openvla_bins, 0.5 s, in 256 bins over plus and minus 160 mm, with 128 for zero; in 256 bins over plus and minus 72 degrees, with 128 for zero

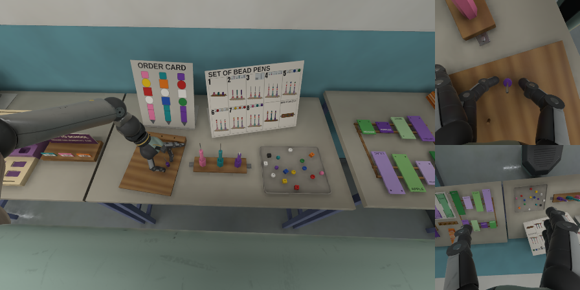R 512 -98 324, 0 52 85, -100 -3 2, 126, tips 0 -75 145, 23 74 147, 0 74 147, -23 74 147. L -216 79 812, 39 63 67, -50 76 -42, 34, tips 0 29 144, 23 -102 130, 0 -23 147, -23 -100 131. Base. Head 2 59. Camera 763, 0 -52 -86

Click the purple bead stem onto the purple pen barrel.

128 128 128 128 128 128 255 128 128 128 128 128 128 128 128 128 128 128 128 128 128 128 128 128 128 63 128 125 128 128 128 127 128 128 128 128 128 128 128 128 128 128 128
